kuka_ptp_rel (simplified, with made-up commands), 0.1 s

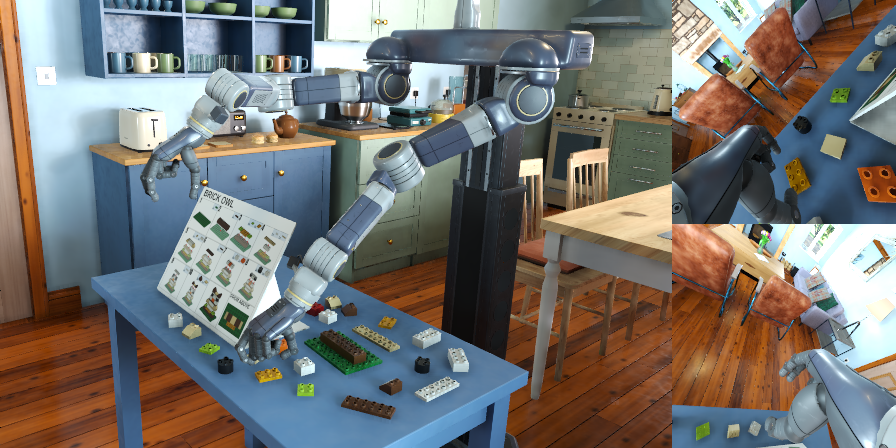R joints 17 86 -81 52 50 -74 59, 712 -167 340, 0 0 -100, 92 -38 0, 60, tips 15 10 124, 24 84 125, 6 84 125, -10 40 67, -21 39 60. L joints -37 58 100 40 -43 -29 -48, 635 61 33, 0 0 -100, -97 26 0, 34, tips 16 -13 110, 15 -80 110, 7 -44 75, -10 -40 66, -22 -39 59. Torso joints 666. Base. Camera 1239 975 641, -62 -73 -28, -77 64 3

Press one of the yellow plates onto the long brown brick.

R: GRIP(59.7)
L: PTP_REL {A1 1.04, A2 -0.78, A3 -0.25, A4 -2.10, A5 -0.96, A6 1.46, A7 1.49}
L: GRIP(34.1)
